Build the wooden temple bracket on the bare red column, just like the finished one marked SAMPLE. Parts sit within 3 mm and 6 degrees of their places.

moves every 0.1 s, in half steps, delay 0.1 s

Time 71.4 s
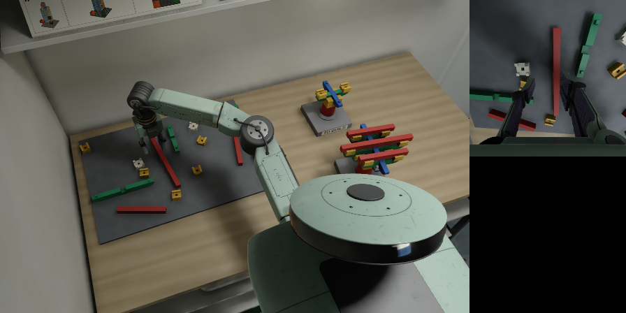C555 R427794462500600501589500545046e515739433

R437524479500498500500
R453522484
R473520492
R488520497
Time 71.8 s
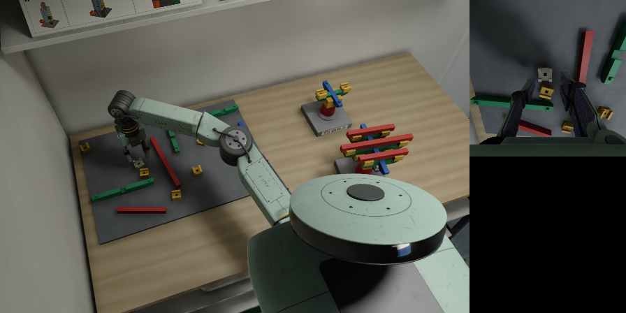C555 R415798458500600500589500547046e500743427

R498514502
hold
R500502500
hold
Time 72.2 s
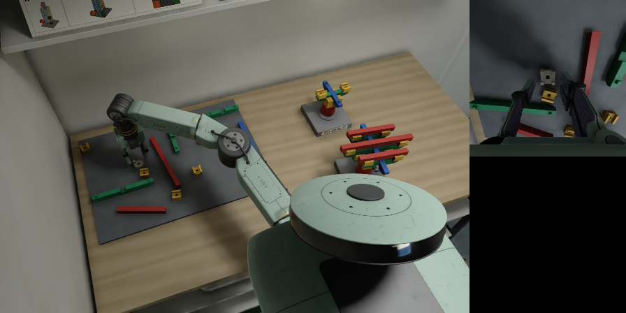C555 R414801458500600500589500547046e499745426

hold
hold
R500514500
R500528500498500500500
R502536502
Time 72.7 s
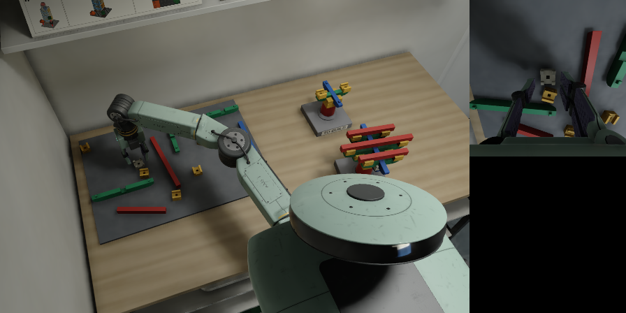C555 R414802458500600501588500547046e499745427

R500534502
R500530500
R500522498
R500512500
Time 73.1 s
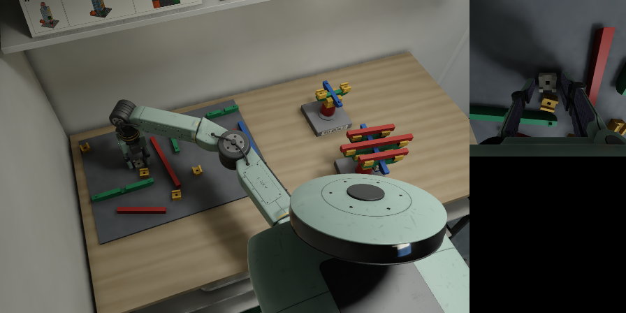C555 R414809458500600500588500547046e499749427

hold
hold
R500500500500500500460
R500500500500500500460
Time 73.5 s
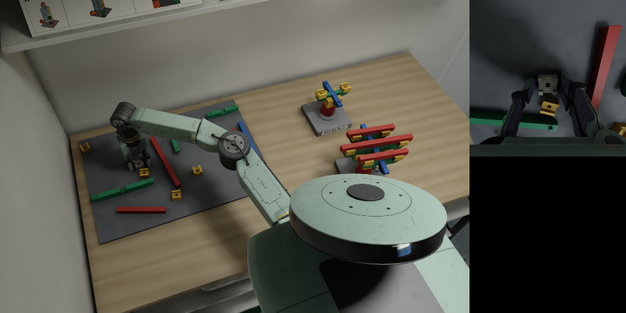C555 R414810458500600500588500547046e499750427

R500500500500500500460
R500500500500500500461
hold
hold
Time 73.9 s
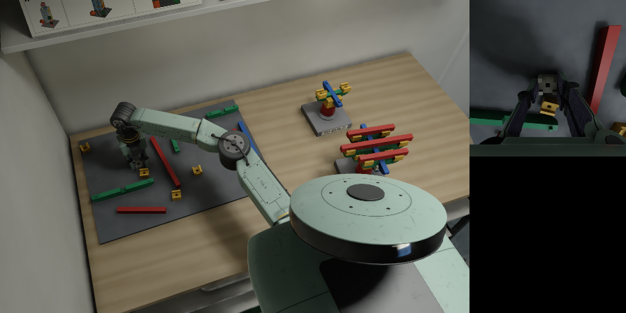C555 R414810458500600500588500547032e499750427

hold
hold
hold
hold
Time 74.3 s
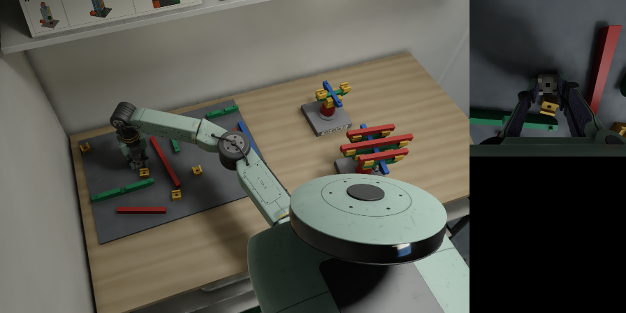C555 R414810458500600500588500547031e499750427

R502478500
R504454500
R512426503
R522414506500502500500
R539404511
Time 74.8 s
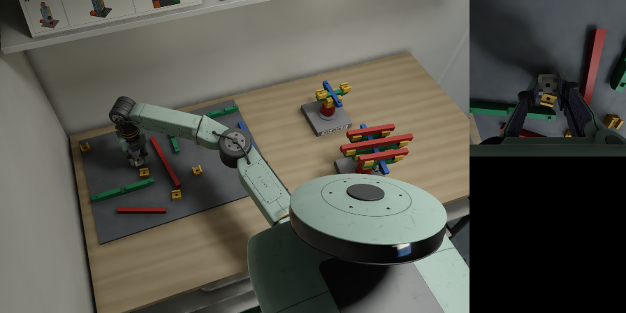C555 R415802458500600500588500547031e500746427

R555404514
R573410519500502500500
R585420522
R594432525498502498500
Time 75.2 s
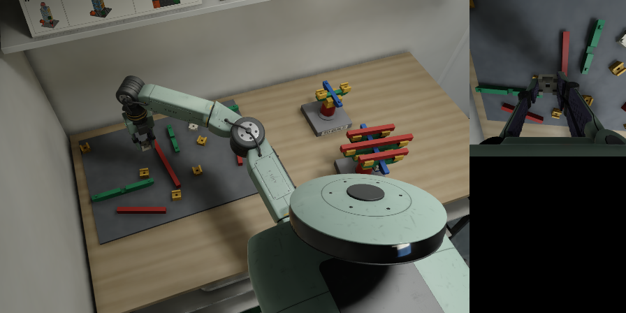C555 R426783461499600501589500545031e510735430

R600442527498502498500
R604452528498504500500
R608460528
R612466528498502498500
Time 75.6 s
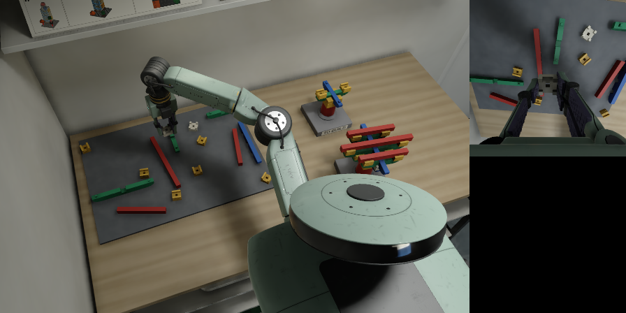C555 R443772466500600501590500544031e528728433

R612470530498502498500
R610476530
R614480531500502500500
R616484531500504500500
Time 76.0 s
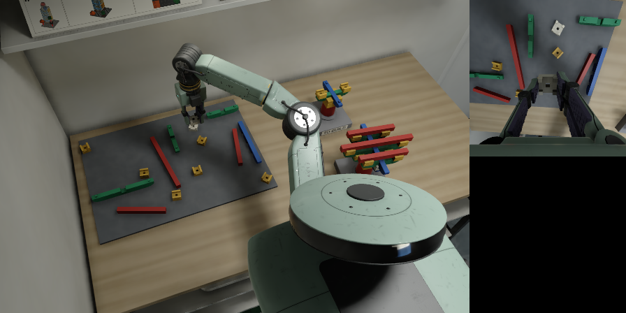C555 R468764473500600500591500542031e548724434

R614486529e581502490
R612490528498502498500
R614492531498502498500
R614494531
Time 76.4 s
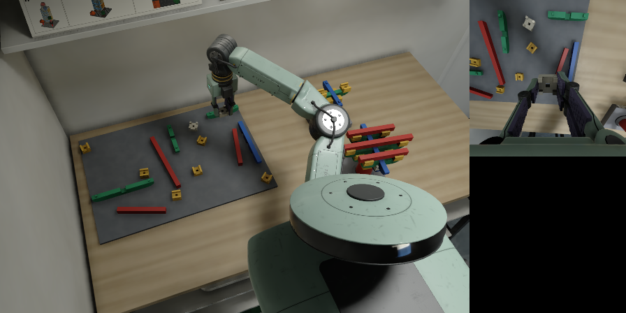C555 R492761479499600500591500541031e566724431

R616496531500504500500
R612500528
R614500531500504498500
R616502531
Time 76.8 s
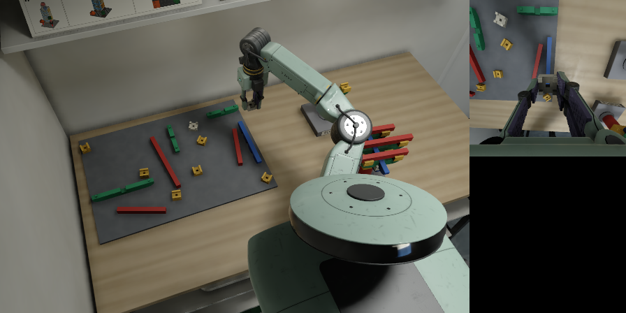C555 R513760485499600500592501539031e580725427

R614504531
R614508531500502500500
R616508531500504500500
R616510529
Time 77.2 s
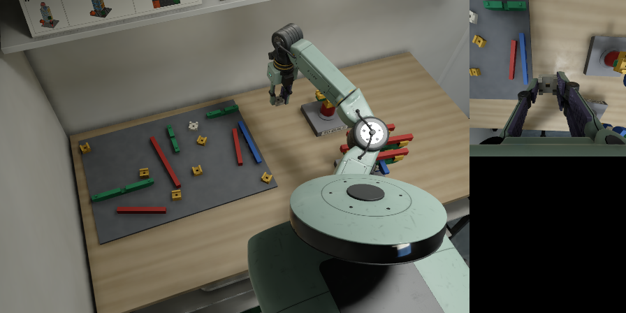C555 R539761492499600500593501537031e590727422

R614510529500502498500
R612514530500502498500
R612516530
R608518528500502498500
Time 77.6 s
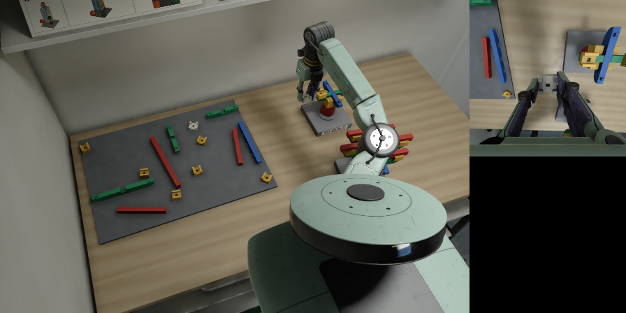C555 R563763498499600499593501536031e597729419

R604518528502502498500
R594520525502502498500
R577520520502502500500
R557520516
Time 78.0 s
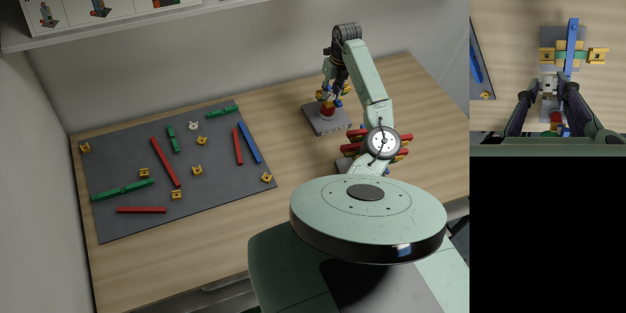C555 R584767504499600500594501534031e599732419

R541520511
R520518507500500498500
R508514503
R500510502
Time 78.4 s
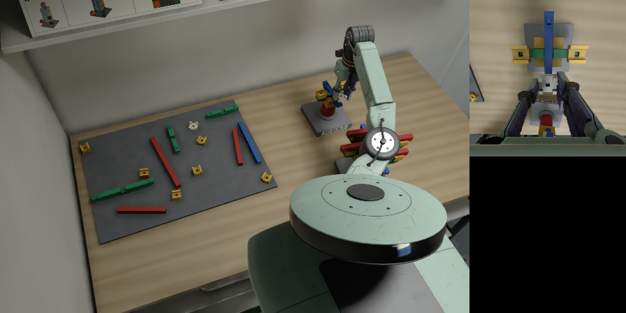C555 R594771506500600500594501534031e599734419

R500506500
hold
hold
hold
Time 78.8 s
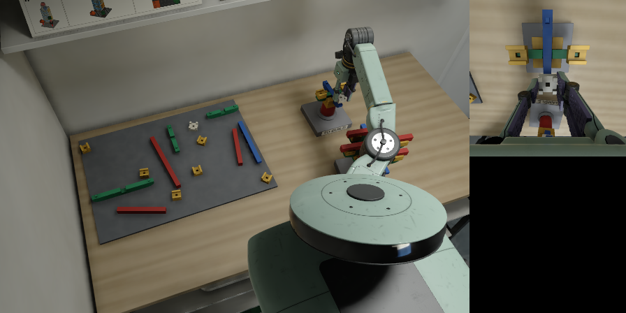C555 R594773507500600500594500534031e599735419

hold
R498504500
R498508500
R500510500
R500510500
R500508500
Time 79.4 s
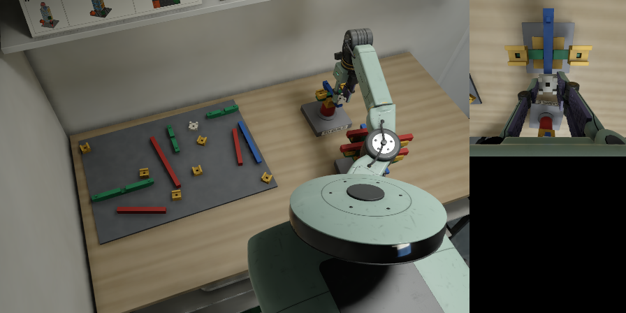C555 R594774507500600500594500534031e600735419

R500506500
R500508502
R500508502
R500508502
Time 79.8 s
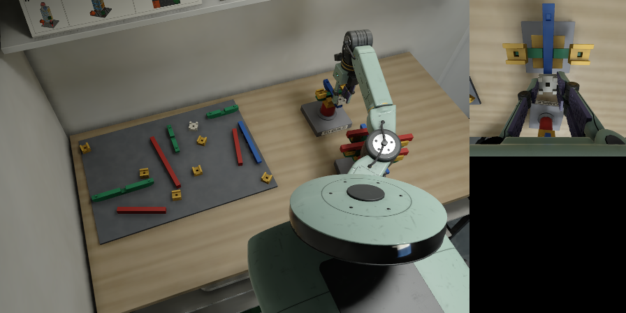C555 R594775506500600499594500534031e600736419

hold
hold
hold
hold
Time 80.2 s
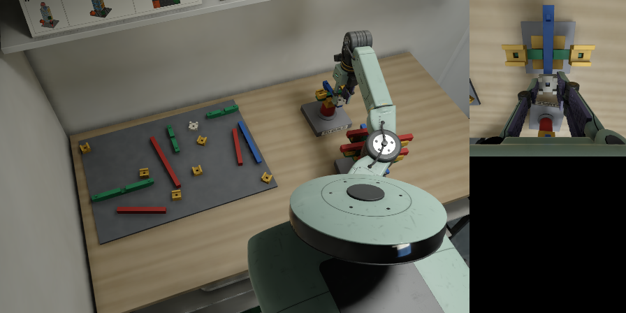C555 R594776506500600500594500534031e600736419

hold
R500502500500500500510
hold
hold
hold
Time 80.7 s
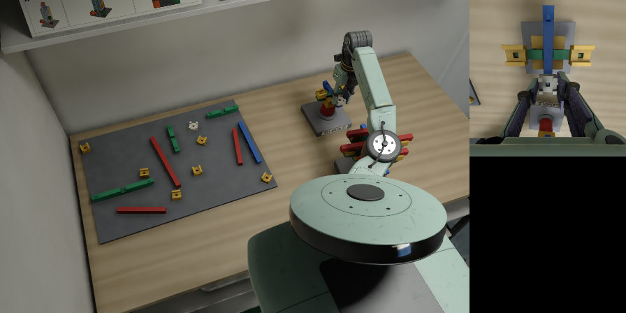C555 R594776506500600500594500534035e601736419

hold
hold
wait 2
R500484500
R500470500
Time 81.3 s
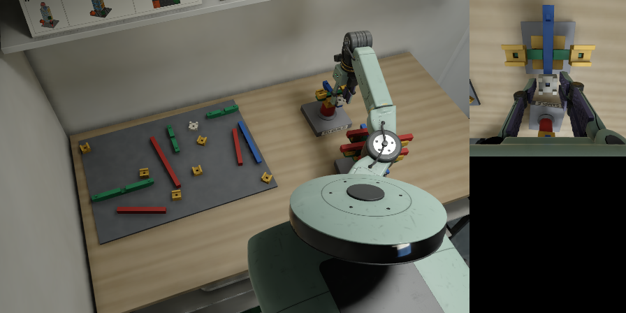C555 R594776506500600500594500534041e601736419

R498460500
R500462500
R500476502
hold
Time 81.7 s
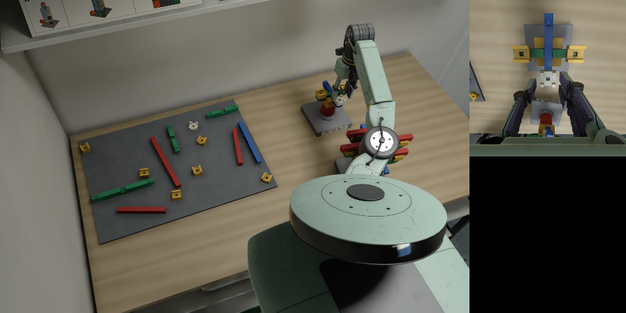C555 R593769506500600500594500534041e598733420

hold
hold
B499498500
B499490500
B500480499
